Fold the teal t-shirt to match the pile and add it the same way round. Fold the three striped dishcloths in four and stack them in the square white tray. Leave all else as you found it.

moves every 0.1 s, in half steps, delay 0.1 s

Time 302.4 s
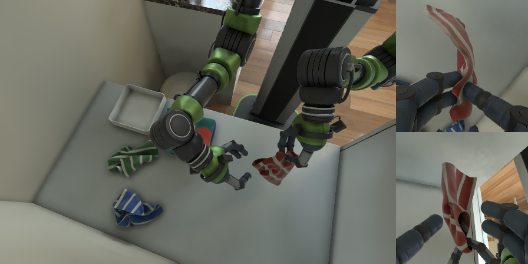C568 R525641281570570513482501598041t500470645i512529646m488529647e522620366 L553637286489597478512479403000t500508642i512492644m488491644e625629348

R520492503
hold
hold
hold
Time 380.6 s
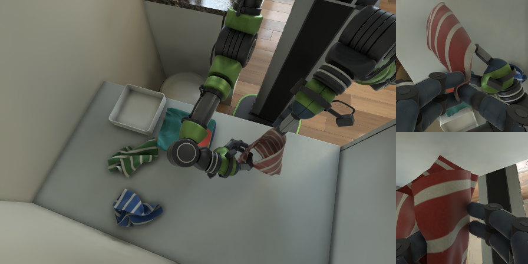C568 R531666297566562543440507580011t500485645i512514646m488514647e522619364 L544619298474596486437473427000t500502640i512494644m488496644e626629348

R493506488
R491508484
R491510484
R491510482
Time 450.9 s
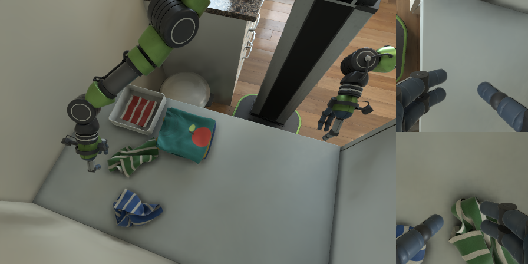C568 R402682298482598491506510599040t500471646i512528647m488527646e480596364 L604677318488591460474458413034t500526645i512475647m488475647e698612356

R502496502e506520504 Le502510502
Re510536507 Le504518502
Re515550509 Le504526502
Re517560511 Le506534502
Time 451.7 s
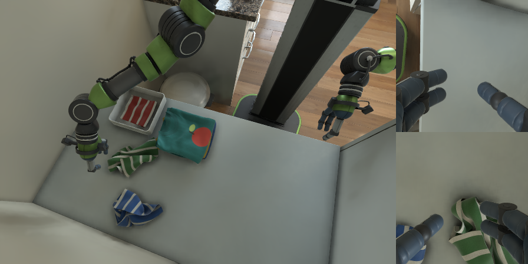C568 R402682298482598491506511599040t500471646i512528647m488528646e484608366 L604677318488591460474458413034t500526645i512475647m488475647e700618356

Re508564506 Le504552504
Re506558504 Le502550502
R502498502e504552502 Le502546502
Re502542502 L502500502e500540502
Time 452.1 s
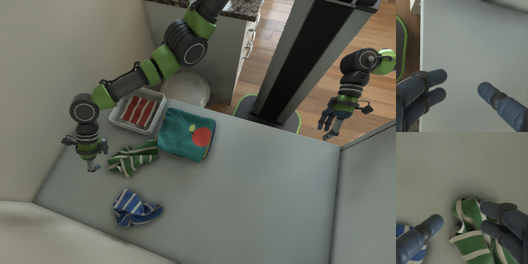C568 R402682298482598491506511599040t500471646i512528647m488528646e486619367 L604677318488591460474458413034t500526645i512475647m488475647e701626356

R502500502e500532500 L502502502e500532502
Re500522500 Le498522502
hold
hold
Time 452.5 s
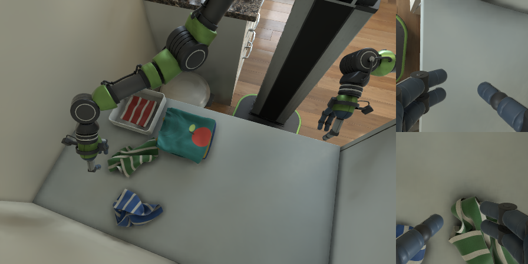C568 R402682298482598491506511599040t500471646i512528647m488528646e486625367 L604677318488591460474458413034t500526645i512475647m488475647e701631356

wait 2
R506498504498498500500t500505500i500495500m500495500
R512498505496496498500
R521500513490492495500t500501500i500499500m500499500
R529500516486488493500t500508498i500494499m500495499
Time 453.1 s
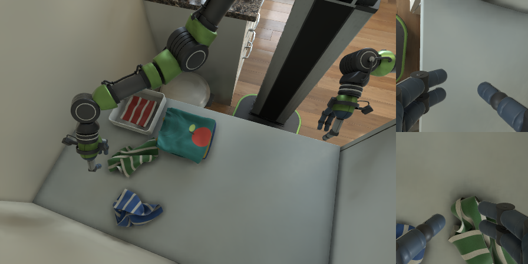C568 R403682298482598490505511599033t500474646i512525647m488524646e486626368 L604677318488591460474458413034t500526645i512475647m488475647e701632356

R535502520483484491500t500501500i500499500m500499500
R537504520481482491500t500507498i500494499m500495499
R535504520479482489500t500498501i500501501m500500501
R535508518479482489500
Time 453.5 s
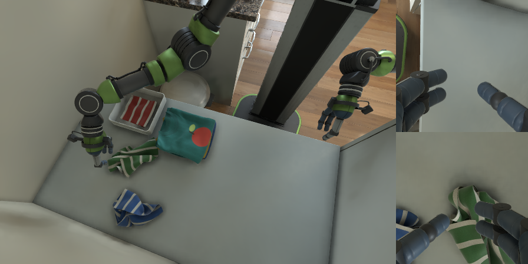C568 R407682300487597481499519598026t500478645i512521646m488522646e489630372 L604677318488591460474458413034t500526645i512475647m488475647e701632356

R531508516479482489500t500497501i500502500
R529512516479480489500m500501500
R525512513479480489500
R523516511479482489500
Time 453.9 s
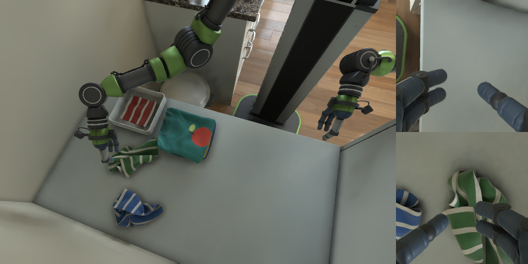C568 R412684302495595470491530595028t500476645i512522647m488522647e490633376 L604677318488591460474458413034t500526645i512475647m488475647e701632356

R521516509479482489500
R518518507479482489500
R514520507479482489500
R512522503479482489500
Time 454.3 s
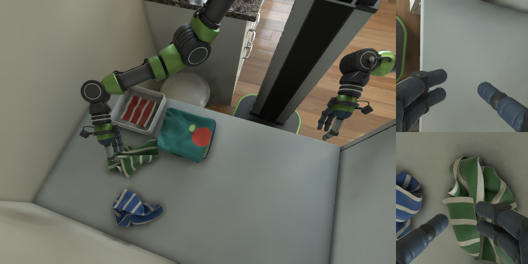C568 R416686303504591460483540590029t500476645i512522646m488523647e488632378 L604677318488591460474458413034t500526645i512475647m488475647e701632356

R508530502483486491500
R506542500490490495500
R504548496
R504552496
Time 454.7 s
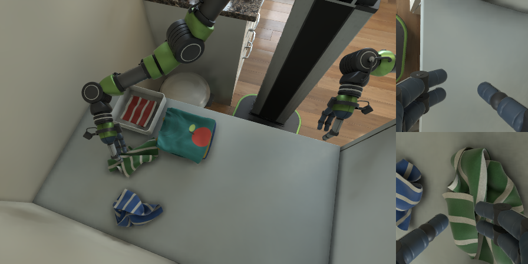C568 R417691303512587452479550584029t500476645i512522646m488523647e483628378 L603677318488591460474458413034t500526645i512475647m488475647e701632356

R504542496
R504530498
R504518500
R504508500
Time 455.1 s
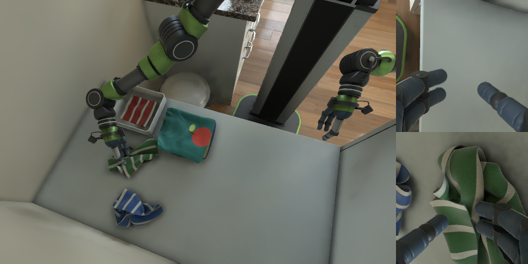C568 R417698303513586451478550583029t500476645i512522646m488523647e478623376 L603677318488591460474458413034t500526645i512475647m488475647e701632356

hold
hold
hold
R502502502
R502504500
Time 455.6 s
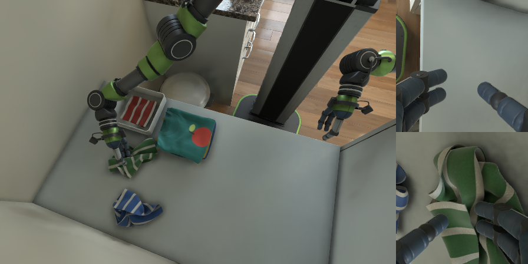C568 R418700302513586451478550584029t500476645i512522646m488523647e478622375 L604677318488591460474458413034t500526645i512475647m488475647e701632356

R502506498t500504499i500498500m500497499
R504504496t500503500m500497500
R504504496t500506498i500496499m500496499
R504502496t500513495i500491497m500490497
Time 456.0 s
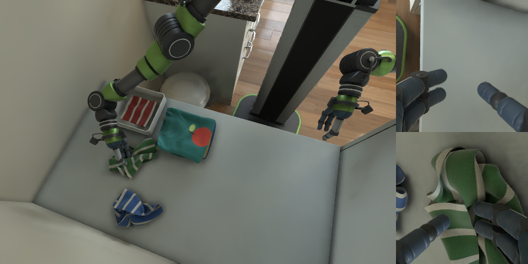C568 R418701302513586451478550584024t500479645i512521646m488520646e476620374 L604677318488591460474458413034t500526645i512475647m488475647e701632356

R504500494t500501500i500500501m500499500
R504500494t500505499i500496499m500495499
R504500494t500496503i500501502m500501502
R504500496t500502500i500497500m500498500
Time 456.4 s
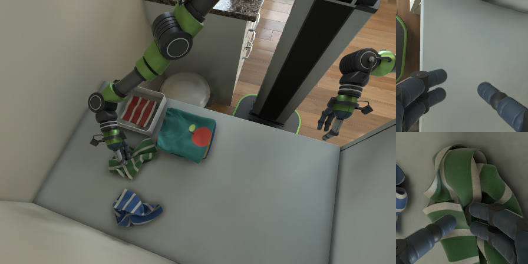C568 R418701301513586451478550584014t500485643i512516645m488515645e475618373 L603677318488591460474458413034t500526645i512475647m488475647e701632356

Rt500512495i500490497m500490497
Rt500501500i500499500m500499500
Rt500506499i500495499m500495499
Rt500492504i500505502m500506502
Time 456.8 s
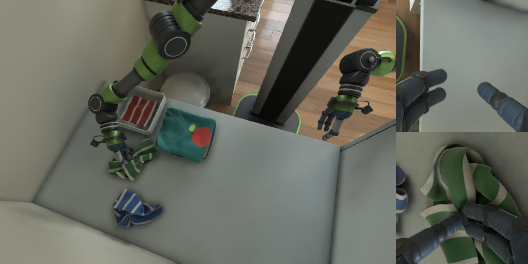C568 R418702300512587451478550584001t500492641i512510644m488510644e474616373 L603677318488591460474458413034t500526645i512475647m488475647e701632356

Rm500505502
Ri500505502
Rt500497501
Ri500502501
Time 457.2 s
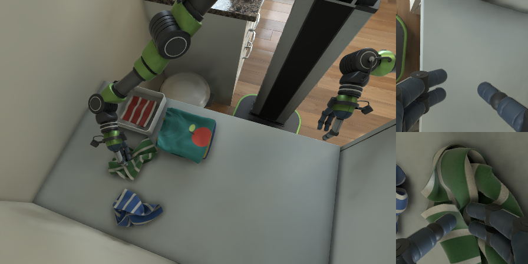C568 R418702300513587451478550584013t500484645i512514646m488514646e474616372 L604677318488591460474458413034t500526645i512475647m488475647e701632356

hold
R502492502502502500500t500496500i500504500m500504500
R500478504504504502500
R500466506510510501500t500494500i500506500m500506500
R502460506516518501500t500495500i500506500m500506500
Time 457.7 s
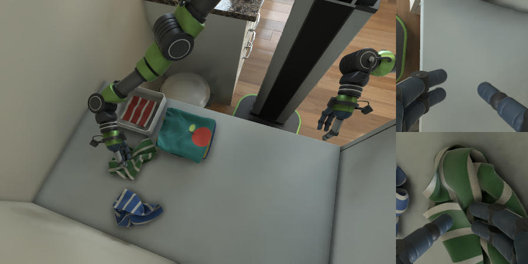C568 R418700300512587453479549585020t500481646i512518646m488518646e476619373 L603677318488591460474458413034t500526645i512475647m488475647e701632356

R502462504524528499500
R502468502528534496500
R502476498530538496500
R500482498532540496500
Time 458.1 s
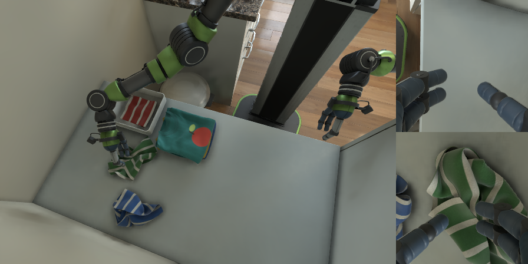C568 R418695301507592462491538592029t500476646i512523647m488523646e487630376 L604677318488591460474458413034t500526645i512475647m488475647e701632356

R500484496532540496500
R498486494532540496500
R500488492532540494500
R499490490532540494500
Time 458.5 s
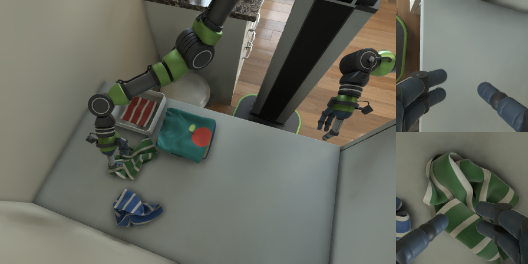C568 R417693301503597478512522597030t500476646i512523647m488523646e491633374 L604677318488591460474458413034t500526645i512475647m488475647e701632356

R497490486532540494500
R495492482532540496500
R493492480534540496500
R495496478534540496500
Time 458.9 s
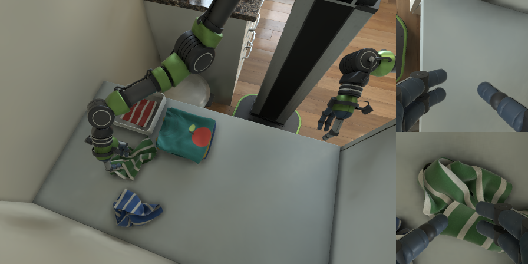C568 R417692299504600494533504594030t500476646i512523647m488523646e491630369 L604677318488591460474458413034t500526645i512475647m488475647e701632356

R493494476530536496500
R495496478524528497500
R497494484516520499500
R500496492510512499500
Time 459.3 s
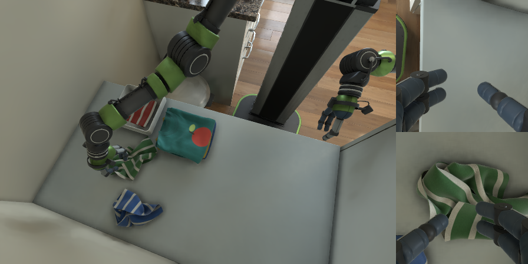C568 R415692296506599509550489586030t500476646i512523647m488523646e488623360 L604677318488591460474458413034t500526645i512475647m488475647e701632356

hold
hold
hold
hold
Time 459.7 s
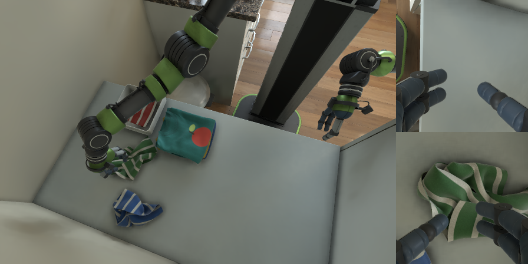C568 R415692295507599512553486584030t500476646i512523647m488523646e487620358 L604677318488591460474458413034t500526645i512475647m488475647e701632355

hold
Re500506500 L500506500e498508504
R502496502e500516500 L502514502e498516504
Re502530502 L502524502e498528504
Re502540502 L502534502e498536504
Re502548502 L502542502e498546504
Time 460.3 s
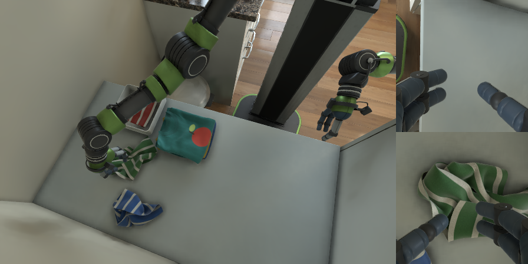C568 R415692295507599512553486584030t500476646i512523647m488523646e487622358 L604679318488591460474458413034t500526645i512475647m488475647e701634356

Re500552502 L500548502e498552504
Re500554500 L500552502e498554502
Re498552500 L500552502e498556502
Re498548498 L502550502e498552502
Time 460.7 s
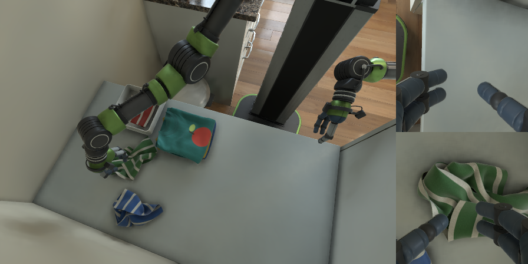C568 R415692295507599512553487584030t500476646i512523647m488523646e487630358 L604686318488591460474458413034t500526645i512475647m488475647e701641356

Re498544498 L502544502e500548502
R500498502e496536498 L502538502e500540504
Re496526498 L502530502e498532504
R500500502
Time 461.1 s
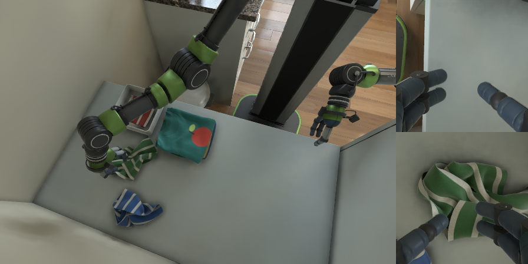C568 R415692295507599512553487584030t500476646i512523647m488523646e487637358 L604694318488591460474458413034t500526645i512475647m488475647e701648356

hold
R502500502
hold
hold
R510500495504500498500t500497500i500503500m500503500
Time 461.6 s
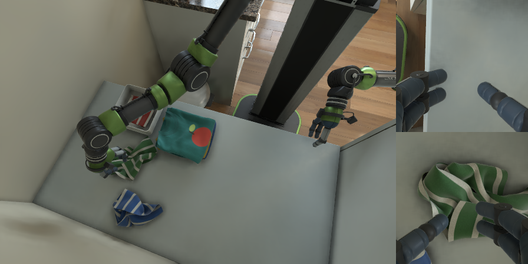C568 R415692295507599512553486584030t500476646i512523647m488523646e487639358 L604696318488591460474458413034t500526645i512475647m488475647e701651356

R515500489508502498500
R523504483512504495500
R527508480516504495500
R525514481518506495500
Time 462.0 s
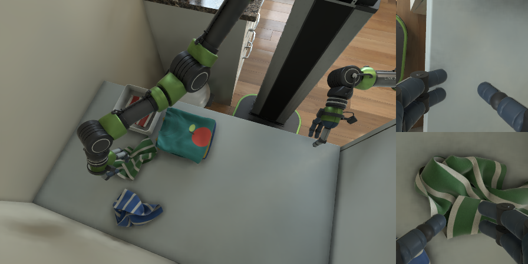C568 R417693293509598516554482583035t500473646i512526647m488526646e487638356 L604696318488591460474458413034t500526645i512475647m488475647e701651356

R521518483520504495500
R513524489516504497500
R510528495512502497500
R506532500
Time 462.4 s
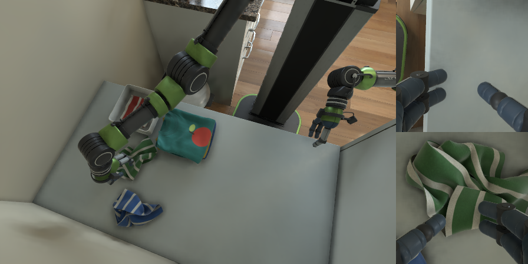C568 R420696291512596525555473579035t500473646i512526647m488526647e486632351 L604696318488591460474458413034t500526645i512475647m488475647e701651356

R502530502
R502522502
hold
hold
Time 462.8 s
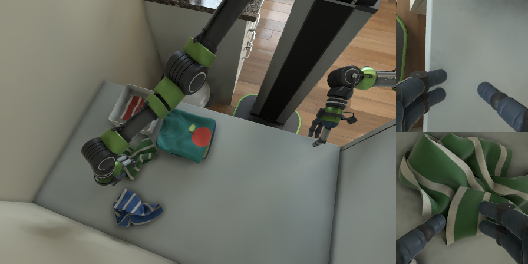C568 R421700291512596527555471578035t500473646i512526647m488526647e485630349 L604696318488591460474458413034t500526645i512475647m488475647e701651356

hold
hold
R500504502
R500508502t500501500
R502508506i500499500m500499500
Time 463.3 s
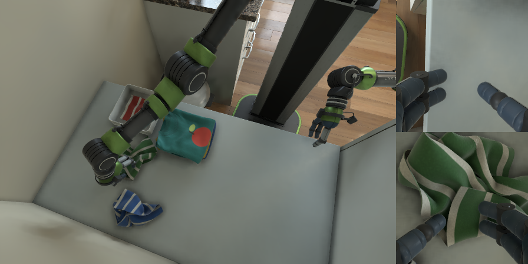C568 R421701291512596527555471578035t500473646i512526647m488526647e485630349 L604696318488591460474458413034t500526645i512475647m488475647e701651356

R507506510t500503500i500497500m500497500
R507502512t500508498i500494499m500494499
R509502514t500517494i500487496m500487496
R509500512t500525489i500480493m500480493
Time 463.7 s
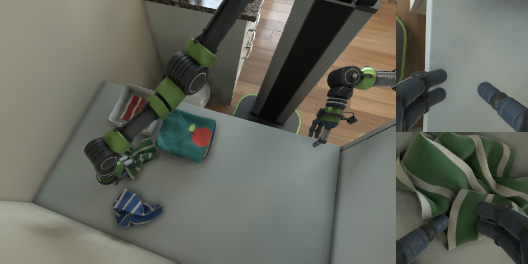C568 R421702292512596527555471578026t500479645i512522646m488522646e486631350 L604696318488591460474458413034t500526645i512475647m488475647e701651356

R509498512t500520491i500483494
R509496512t500510497i500490498m500491498
R509492512t500481509i500512506m500512506
R507492510t500477510m500514506
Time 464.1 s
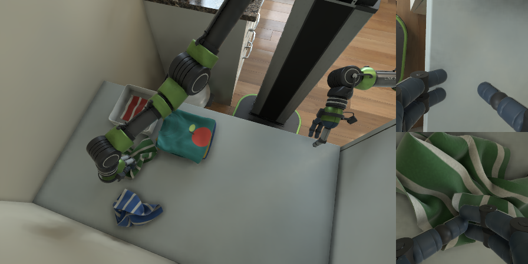C568 R422702293512596527555471578000t500497638i512506642m488509642e487634351 L604696318488591460474458413034t500526645i512475647m488475647e701651356

hold
Rt500494501i500505501m500504501
Rt500502499
Rm500498499
hold
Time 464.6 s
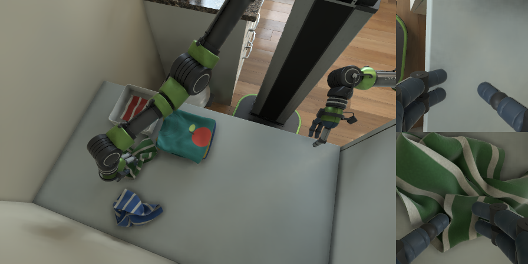C568 R423702294512596527555471578025t500478646i512519647m488521647e488636352 L604696318488591460474458413034t500526645i512475647m488475647e701651356

hold
R500494500
R500490498
R500486500494502504500
R504484504488502509500
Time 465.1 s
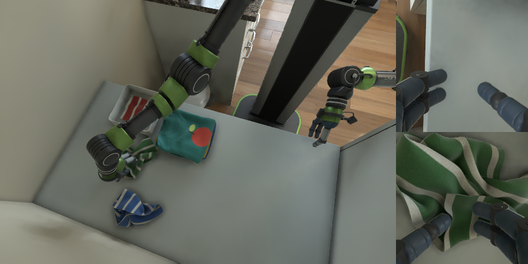C568 R423701294512596527555471578023t500479646i512519647m488519647e488635352 L604696318488591460474458413034t500526645i512475647m488475647e701651356

R507484510485502511500
R511482513483500511500
R511482515
R511486515
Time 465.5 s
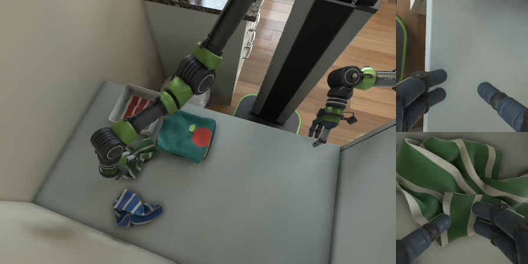C568 R423699295507598519557480580023t500479646i512519647m488519647e492642356 L604696318488591460474458413034t500526645i512475647m488475647e701651356

R509490512498500502500
hold
hold
hold
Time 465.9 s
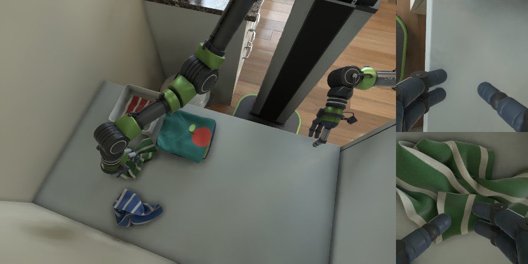C568 R424697296506598517557483580023t500479646i512519647m488519647e494646359 L604696318488591460474458413034t500526645i512475647m488475647e701651356

hold
R498498500496500500500t500496500i500504500m500504500
R494500498492500502500t500492500i500508500m500508500
R490502497488500503500t500493500
R490504497484500505500
R490506497482500505500
